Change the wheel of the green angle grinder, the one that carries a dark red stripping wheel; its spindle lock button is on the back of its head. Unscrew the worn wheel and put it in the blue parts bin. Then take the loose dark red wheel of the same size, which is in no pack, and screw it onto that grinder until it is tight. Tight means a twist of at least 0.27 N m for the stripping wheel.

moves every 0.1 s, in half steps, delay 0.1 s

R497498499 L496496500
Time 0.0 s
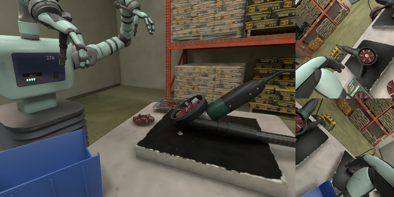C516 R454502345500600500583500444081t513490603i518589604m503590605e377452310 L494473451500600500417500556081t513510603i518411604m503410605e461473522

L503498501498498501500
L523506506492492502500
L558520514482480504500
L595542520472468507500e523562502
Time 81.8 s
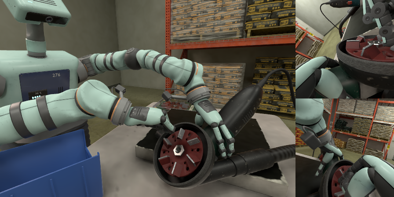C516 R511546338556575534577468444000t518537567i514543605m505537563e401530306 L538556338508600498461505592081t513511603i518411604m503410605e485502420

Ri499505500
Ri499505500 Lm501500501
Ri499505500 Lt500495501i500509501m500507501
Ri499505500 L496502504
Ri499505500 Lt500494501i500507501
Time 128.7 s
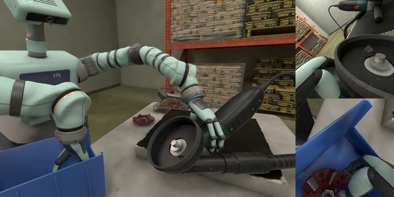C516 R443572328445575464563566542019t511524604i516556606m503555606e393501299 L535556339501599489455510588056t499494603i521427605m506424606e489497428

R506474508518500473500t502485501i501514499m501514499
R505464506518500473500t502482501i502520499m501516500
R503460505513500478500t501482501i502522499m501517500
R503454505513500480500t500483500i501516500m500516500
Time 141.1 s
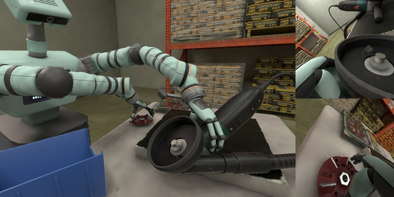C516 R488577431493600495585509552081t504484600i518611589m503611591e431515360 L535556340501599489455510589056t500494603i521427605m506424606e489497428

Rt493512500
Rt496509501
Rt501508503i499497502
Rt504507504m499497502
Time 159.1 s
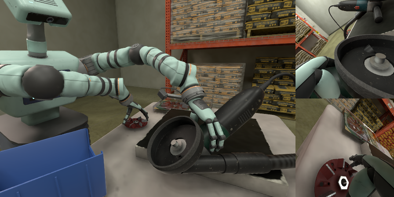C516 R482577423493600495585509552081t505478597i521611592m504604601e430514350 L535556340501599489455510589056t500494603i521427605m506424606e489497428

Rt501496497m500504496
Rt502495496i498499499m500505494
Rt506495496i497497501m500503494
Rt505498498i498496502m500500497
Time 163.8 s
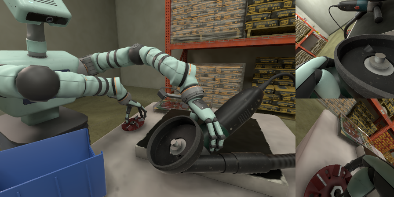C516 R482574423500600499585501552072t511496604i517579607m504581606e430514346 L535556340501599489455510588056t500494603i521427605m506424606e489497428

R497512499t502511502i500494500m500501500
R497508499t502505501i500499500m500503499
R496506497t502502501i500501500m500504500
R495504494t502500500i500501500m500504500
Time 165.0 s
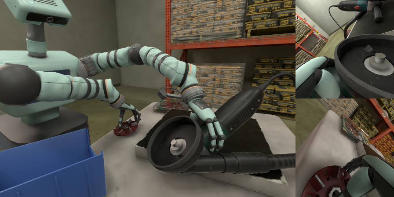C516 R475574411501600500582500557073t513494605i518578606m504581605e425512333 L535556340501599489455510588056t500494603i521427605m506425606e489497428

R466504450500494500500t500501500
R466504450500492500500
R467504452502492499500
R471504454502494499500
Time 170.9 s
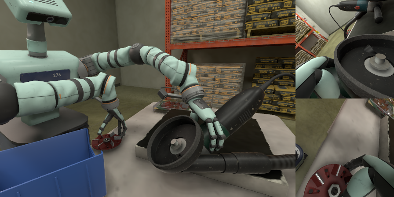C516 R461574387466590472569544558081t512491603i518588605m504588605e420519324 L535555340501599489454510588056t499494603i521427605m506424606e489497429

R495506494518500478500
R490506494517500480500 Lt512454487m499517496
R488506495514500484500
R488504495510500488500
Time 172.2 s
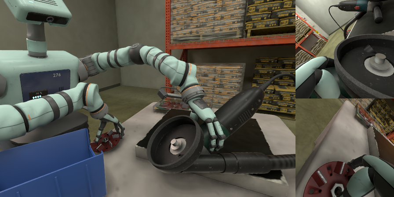C516 R459577385486598488575518564081t512490603i518588605m504587605e408530313 L535555340501599489455510588056t499494603i521427605m506425606e489497429

R499498503494500505500i500501500m500496500
Rt500505501i500499500m500501499
R496496502500500500500t500506502i499494502m499500500
Rt500507502
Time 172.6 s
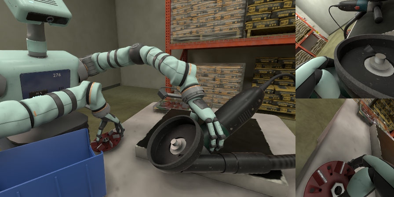C516 R459577385483597485574523563079t512493604i518588604m504582605e410528315 L535555340501599489455510588056t499494603i521427605m506424606e489497429

Ri500495501m500499500
R496498502
Rt501509502i500496501m500499500
R496498502500500500500t501514502i500494501m500497500
R499496503499500503500t501516502i500493501m500496500
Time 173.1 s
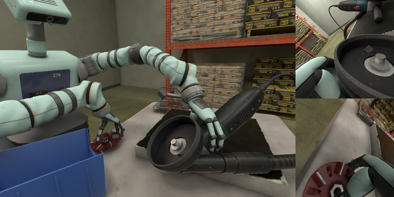C516 R459576385482597485574523563075t512494604i518583606m503582605e410528315 L535555340501599489455510588056t499494603i521427605m506425606e489497429

R499496503497500504500t501516502i500492501
R499498503496500504500t501515501m500497500
R500498504496500504500t501514501i500494500
R500498504497500504500
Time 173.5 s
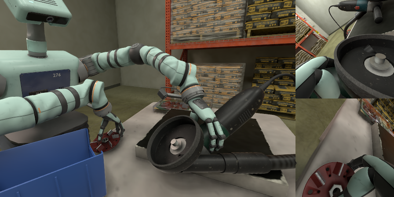C516 R460576385479596483573527562067t512499605i518578607m503578605e412526316 L535555340501599489455510588056t499494603i521427605m506424606e489497429

R499498503497500504500t501511500i500496500
R499498503496500504500t501505500i500502500m500501500
R498498505496500504500
R500498504496500504500t500503500i500501500
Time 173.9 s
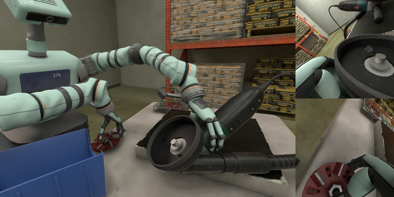C516 R460576385475594479572533561062t513502605i518577606m503577605e414524318 L535555340501599489455510588056t499494603i521427605m506425606e489497429

R499498503494500505500t500504500i500498500m500499500
R499498503493500508500
R500498504491500509500t500504500
R499498503489500510500t500504500i500498500m500498500
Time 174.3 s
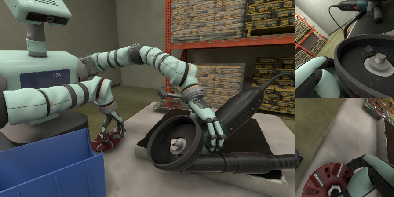C516 R461576386470592475570539560058t513505605i518576606m503577605e417522321 L535555340501599489455510588056t499494603i521427605m506424606e489497429

R499500503490500512500t500504500i500498500m500497500
R496500502490500512500t500505500i499496500m500496500
R496500502488500512500t500506500i500495500m500496500
Rt500508499i500494499m500496500
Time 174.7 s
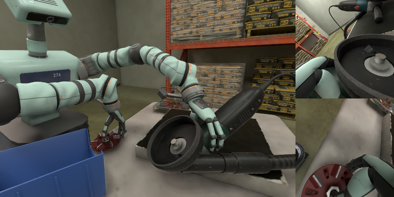C516 R461575386464588470567547557052t513510605i518573606m503574605e420519325 L535555340501599489455510588056t499494603i521427605m506424606e489497429

Rt500509498i500494499m500495499
Rt501511498i500491499m500492499
Rt500506499i500494500
Rt500503500 L493482504500500500500
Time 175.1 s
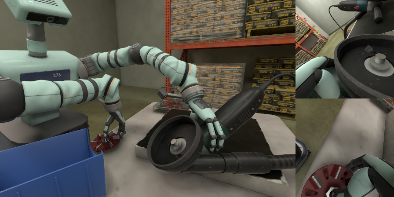C516 R461576386461586467566551556037t513516604i518566605m503566604e421518327 L535555340501599489455510588056t499494603i521427605m506425606e489497429

Rt500504500
L495482503
Ri500498499
Rt501505499
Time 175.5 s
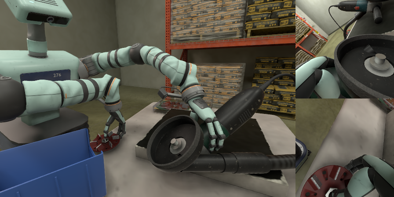C516 R461576386461586467565551556037t513515605i518565606m503564604e421518327 L535555340500599489455510589056t499494603i521427605m506424606e489497429

hold
R496496502500500500500
R496496502496500504500
R497496504491500509500t501506499i500496500m500498500
R500496504488500512500t500506499 Lt515453487i497529495m498518497
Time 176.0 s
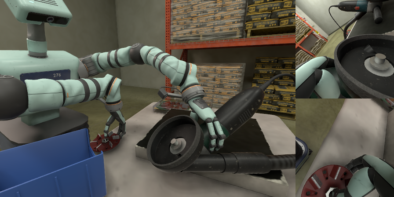C516 R461575386459585466564553555035t513516604i518565605m503564604e422517328 L535555340500599489455510589056t499494603i521427605m506424606e489497429

R500496504487500515500t500507499i500495500m500497500
R500496504487500515500t500507499i500494499m500497500
R500494504486500516500t501507499i500494499m500496500
R500494504486500516500t501507499i499494499
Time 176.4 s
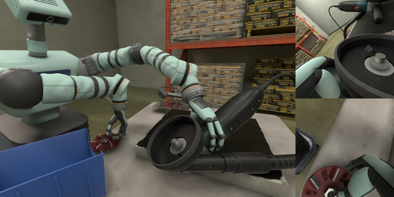C516 R462575387449575457557567548025t513522603i518560604m504560604e426514336 L535555340500599489455510589056t501494603i521427606m505424606e489497429

R500494504486500516500t500508499i499494500m500496500
R500492504485500514500t500509498i500494499
R498494505488500512500t500509498i500493499m500495499
R497494504495500507500t501510497i500492498m500494499
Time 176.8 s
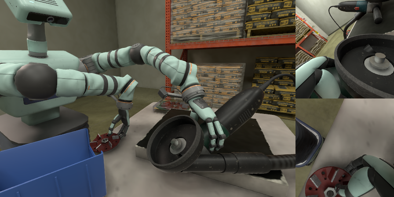C516 R462574387440562450548578540017t513527603i518556604m504557605e429512346 L535555340500599489455510589056t501494603i521427606m505424606e489497429

Rt501510497
Rt501511497i500493499m500495499
R494496501499500498500i500493499
Ri500492498m500495498
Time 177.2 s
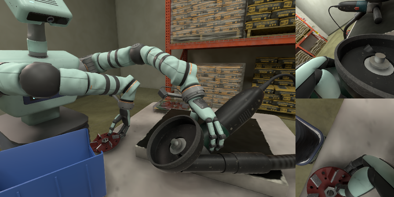C516 R463574387439560449546580539015t513527603i518555605m503555605e430512348 L535555340500599489455510589056t501494603i521427606m505424606e489497429

Rt501512496m500494498
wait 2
L496486504
L496488506
L496490506
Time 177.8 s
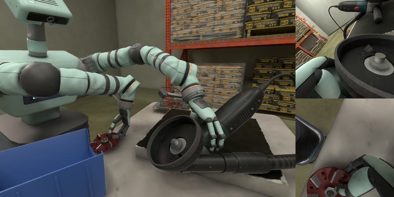C516 R462574387439560449546580539015t513527603i518554605m503554605e430511348 L535555340500599489455510589056t501494603i521427606m505424606e489497429

L498494505
L498496505
L498498505
hold
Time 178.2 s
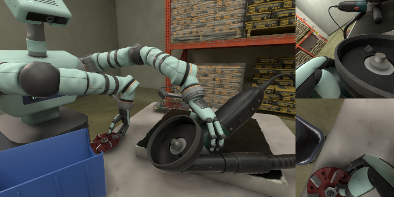C516 R462574388439560449546580539014t513527603i518554605m503554605e430512348 L535555340501599489455510589056t501494603i521427606m505424606e489497429

hold
Lt512454486i496530494
hold
Rm501494497
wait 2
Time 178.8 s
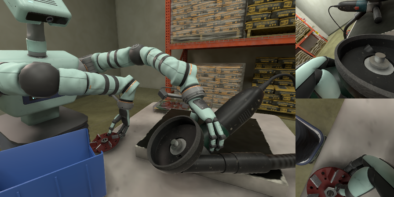C516 R462574387439560449546580539014t513527603i518554605m504554604e430512348 L535556340501599489455510589056t501494603i521427606m505424606e489498429

hold
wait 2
R498496501 L500500504
L500502504
L500504504
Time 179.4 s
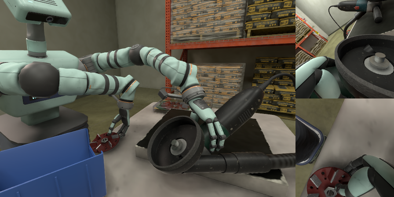C516 R462574387439560449546580539014t513527603i518554604m504554604e430512348 L535556340501599489455510589056t501494603i521427606m505424606e489498428

L501506506
hold
hold
hold
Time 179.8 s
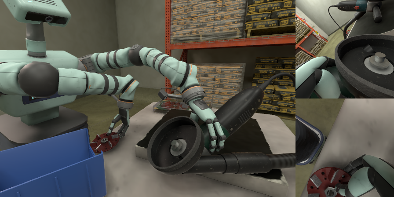C516 R462574387439560449546580539014t513527603i518554604m504554604e430512349 L535556340501599489455510589056t501494603i521427606m505425606e489499428

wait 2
Rm500493497
L501506506t511454486
L503508505
L504510507
L504512507
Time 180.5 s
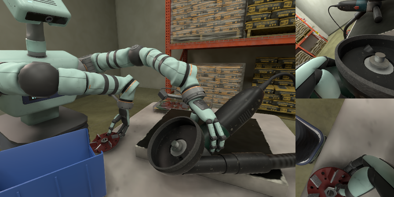C516 R462574388439560449546580539014t513527603i518554604m504554604e430512349 L535556339501599489455510589056t501494603i521427606m505425606e489499427

L504512507
L504512507
hold
hold
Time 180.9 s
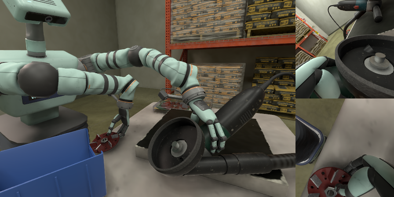C516 R462574387439560449546580539014t513527603i518554604m504554604e430512349 L535556339502599490455510589056t500494603i521427606m505425606e488500427

hold
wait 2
L503514510
Rt501512497i499494499m500493497 L503516510
L504518512
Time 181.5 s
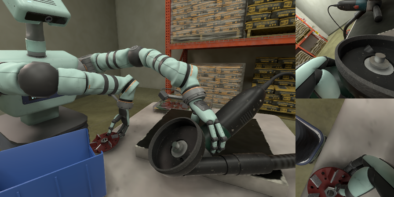C516 R462574387439560449546580539014t513527603i518554604m504554604e430512349 L535556339502599490455510589056t500494603i521427606m506425606e488500427

L504520512
Lt515454486
hold
L504520513
hold
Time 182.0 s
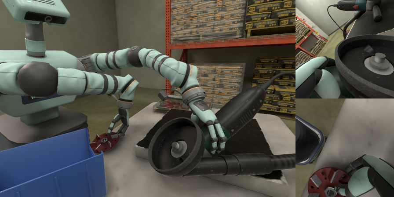C516 R462574387439560449546580539014t513527604i517553605m504554604e430512349 L535556339502599490456510589056t500494603i521427606m506424606e488500426

L504520512
hold
L503520510
L501518506
L500518504
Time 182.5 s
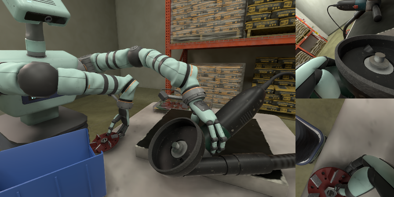C516 R462574387439560449546580539014t513527604i517553605m504554604e430512349 L535556339502599490456510589056t501494603i521427606m506424606e488500426

L500516504
hold
hold
L499514503
L497514499
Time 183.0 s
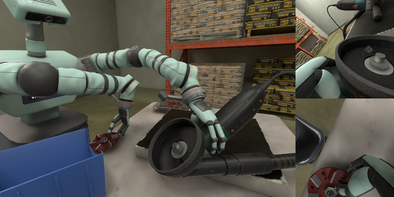C516 R462574388439560449546580539014t513527604i517553605m504554604e430512349 L535557339502600490456510589056t500494603i521427606m506424605e488500426

hold
hold
hold
L497504504
L496494506
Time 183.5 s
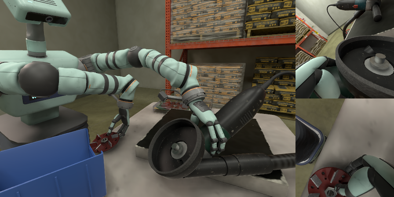C516 R462574388439560449546580539014t513527604i517553605m504554604e430512349 L535557339502600491456509589056t500494603i520427606m505425605e488500425

L495486509
L494478510
L494474510
L494474510
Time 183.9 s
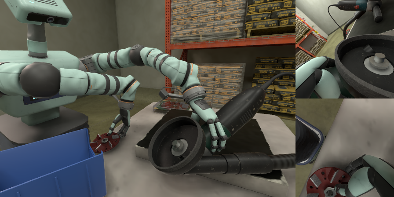C516 R463574387439560449546580539015t513526604i517553605m504554604e430512348 L535555339501599490455509589056t501494603i520427606m505424606e489498428

L495476512
L495480512
L496486509
L495492507
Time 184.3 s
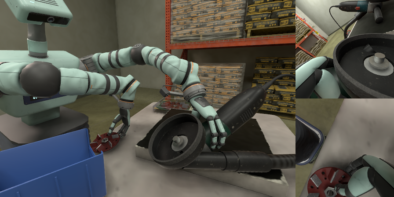C516 R462574387439560449546580539014t513526604i517553605m504554604e430511348 L536555341500599489455510589056t500494603i521427606m505424606e490497430

Rt500512496 L494498505
L496500504
L496500504
hold
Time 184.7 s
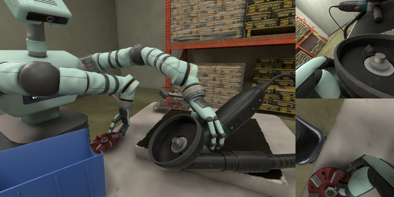C516 R462574388439560449546580539014t513527604i517553605m504554604e430511348 L536555341501599488456511589056t500494603i521427606m505424606e490498430

hold
hold
hold
hold
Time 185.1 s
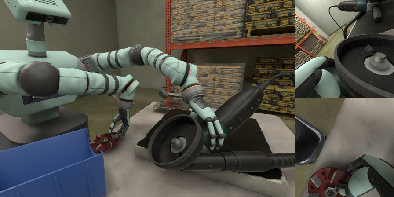C516 R462574388439560449546580539014t513527604i517553605m504554604e430512349 L535556341501599489456511589056t501494603i521427606m505424606e490498430

hold
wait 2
L498500501
L496502500
L496502500
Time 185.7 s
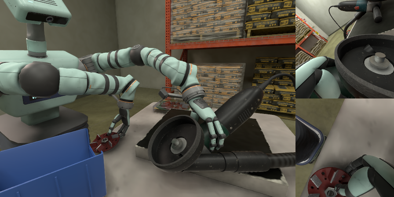C516 R462574388439560449546580539014t513527604i517553605m504554604e430512349 L535556341501599489456511589056t501494603i521427606m505425606e490498430

hold
hold
L496502500
L494504496
hold
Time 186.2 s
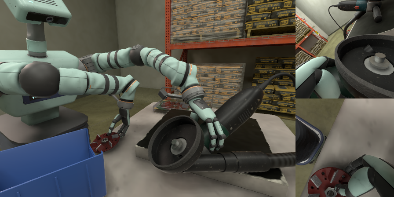C516 R462574388439560449546580539014t513527604i517553605m504554604e430512349 L535556341501599489455510589056t500494603i521427606m505425606e489499429

hold
hold
L494504496
L492506493
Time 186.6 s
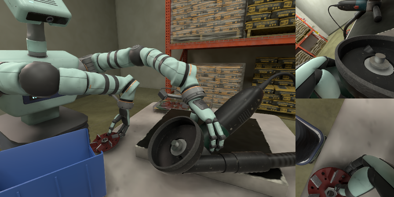C516 R462574388439560449546580539014t513527604i517553605m504554604e430512348 L535556340502599490455510589056t500494603i520427606m505425606e489499429

hold
hold
hold
L494506496
L492508493
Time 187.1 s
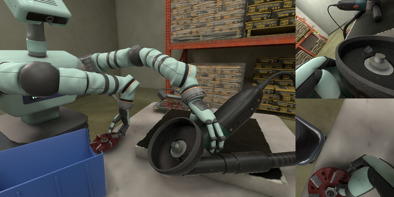C516 R462574388439560449546580539014t513527604i517553605m504554604e430512348 L535556340502599490455510589056t500494603i520427606m505425606e489499428

hold
hold
hold
Rt500521492i500489496m500490496
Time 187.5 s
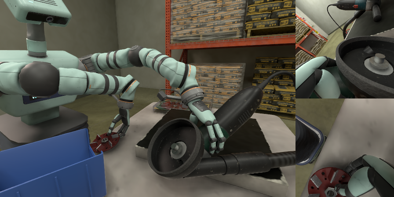C516 R462574388439560449546580539014t513527604i517553605m504554604e430512348 L534557339502600491455509589056t500494603i520427606m505425606e488499427

R499496498t502530486i500482493m500487494
R499492498t503531485 Lt514454487
R497488499t503531484i499482492m500486493
R497484499
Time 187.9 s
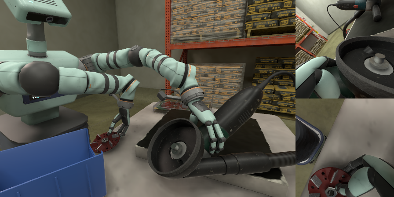C516 R462573388439560449546580539013t513528604i519552605m503553604e430512348 L534557339502600491455509589056t500494603i520427606m505425606e488499427

R496480497503500496500
R496474496504500496500
R496468491505502493500
R496464487508502489500
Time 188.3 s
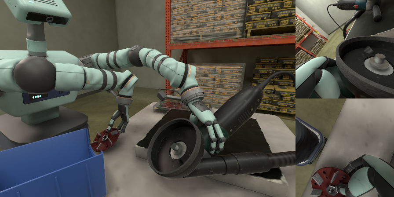C516 R462569387440563450548578540012t512528604i518551604m502552603e429509346 L534557339502600490455509589056t500494603i520427606m505425606e488499427

R496464484510502488500
R496476488
L495506498
hold
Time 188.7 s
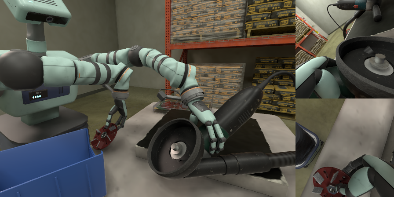C516 R461564385444569454554572544011t512527604i518551604m502551603e427505339 L534557339502600490455509589056t500495603i520427606m505425606e488499427

R500496500
hold
R499494498500502500500
R496486491504502496500
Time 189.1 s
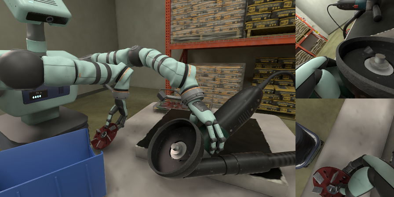C516 R461564385444569454553573543011t512527604i518551604m502551603e427505339 L534557339502600490455509589056t500495603i520427606m505425606e488499427

R496474482508504489500
R495460476512506483500
R496450469514508479500
R499442458518510478500t504532484i499484494
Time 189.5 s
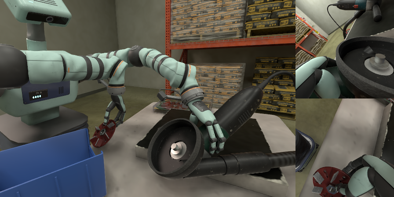C516 R461559382448576460560566546011t512527604i518551604m502551603e424503332 L534557339502600490455509589056t500495603i520427606m505425606e488499427

R506436450519512475500
R517438445517512476500
R524442441513512478500
R528444439511512481500 Lt513453487i498528495m499517497
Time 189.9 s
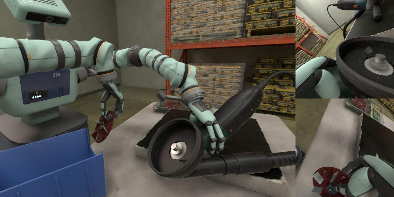C516 R464546371463590476576544547011t512527604i519551604m502551603e414499317 L534557339502600491455509589056t500495603i519427606m504425606e488499427

R531444440511510481500e471506468
R535448440511510481500
R539454438509512482500
R546462439507510483500
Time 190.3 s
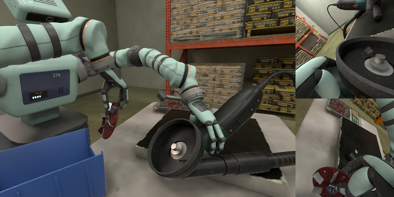C516 R472535358475596487585528544011t512527604i519551604m502551603e407499310 L534557339502600490455509589056t499495603i519427606m504425606e488499427

R552470443506510486500
R557478445506510486500
R561482447505508487500
R562484449505508487500
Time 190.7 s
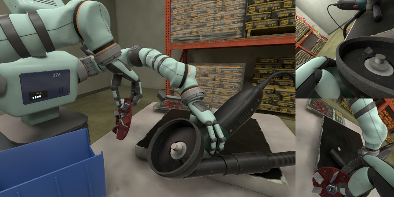C516 R483530347484598493590518539011t512527604i519551604m502551603e406500308 L534557339502600490454509589056t499495603i519428606m504425606e488499427

R560486450503510487500
R556492456502508490500
R553496467503504492500
R544502480502502495500
